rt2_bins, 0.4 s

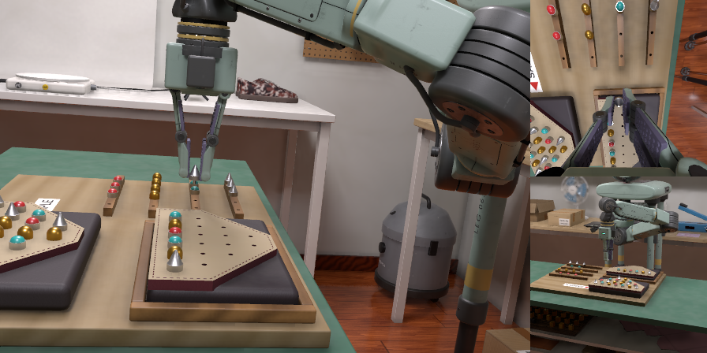R 639 58 109, 0 -1 -100, -100 4 0, 13. Camera 671 789 258, -16 -96 -21, -99 15 9

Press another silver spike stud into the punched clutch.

0 142 151 127 128 128 128 255
